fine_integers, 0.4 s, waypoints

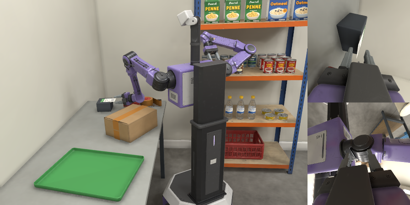R 152 -235 375, -68 7 -73, -11 -99 1, 51. L 559 400 81, 73 66 -18, 13 12 98, 37. Base. Camera -1369 950 777, 85 -39 -35, -43 -90 -4
15162,-23545,37513,-28883,1605,11393,5123,55924,39986,8119,8447,18946,15840,3726,0,0,0

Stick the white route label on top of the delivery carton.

15095,-23583,37514,-28880,1605,11394,5123,57649,41576,7751,8441,18905,15857,26,-17,0,-1
